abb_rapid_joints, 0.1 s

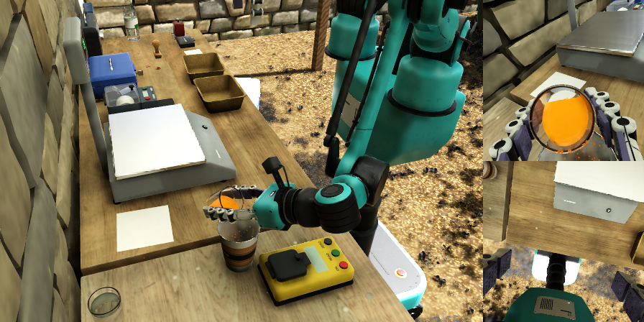R joints -27 12 96 0 90 27, 476 48 437, 0 0 -100, 0 -100 0, 116. L joints 37 61 153 67 88 -89, 627 338 158, 59 -71 -39, -77 -64 0, 56. Torso joints 317. Camera 780 935 717, -25 -76 -59, -95 31 0
T_ROB_R: MoveAbsJ [-26.8,11.5,96.2,-0.1,90.0,26.8], vmax, fine, tool0;
T_ROB_R: g_MoveTo 116.0;
T_ROB_L: MoveAbsJ [37.3,61.4,153.4,67.1,87.5,-89.4], vmax, fine, tool0;
T_ROB_L: g_MoveTo 56.4;
Set_torso [316.6];

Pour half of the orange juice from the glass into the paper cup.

T_ROB_L: MoveAbsJ [34.6,54.5,148.5,54.4,85.7,-87.1], vmax, fine, tool0;
T_ROB_L: g_MoveTo 47.8;
